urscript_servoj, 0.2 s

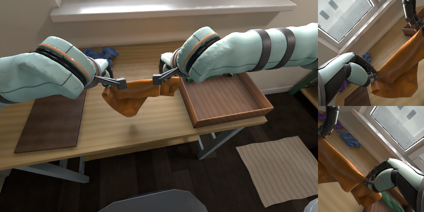R joints 96 65 -71 132 82 -95 119, 500 -102 172, 10 9 -99, 99 6 11, 0, tips 13 36 103, 18 47 104, 3 47 104. L joints 84 49 -55 128 87 -120 126, 497 59 171, 10 -9 -99, -99 4 -10, 0, tips 13 -37 102, 18 -48 104, 4 -46 103. Torso joints 154. Base. Camera 200 -16 491, 53 -14 -84, -18 -98 5
servoj([1.6795, 1.1393, -1.2373, 2.2973, 1.4254, -1.6619, 2.0842]) # right
rq_move(255) # right
set_thumb([0.013, 0.036, 0.103]) # right
set_index([0.018, 0.047, 0.104]) # right
set_middle([0.003, 0.047, 0.104]) # right
servoj([1.4676, 0.8589, -0.9540, 2.2293, 1.5194, -2.0866, 2.2075]) # left
rq_move(255) # left
set_thumb([0.013, -0.037, 0.102]) # left
set_index([0.018, -0.048, 0.104]) # left
set_middle([0.004, -0.046, 0.103]) # left
set_torso([0.154])
set_base([0.000, 0.000, 0.0000])

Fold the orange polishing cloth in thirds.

rq_move(254) # right
set_thumb([0.013, 0.041, 0.101]) # right
set_index([0.017, 0.042, 0.102]) # right
set_middle([0.003, 0.045, 0.103]) # right
set_thumb([0.014, -0.042, 0.100]) # left
set_index([0.017, -0.043, 0.102]) # left
set_base([0.000, 0.000, 0.0003])
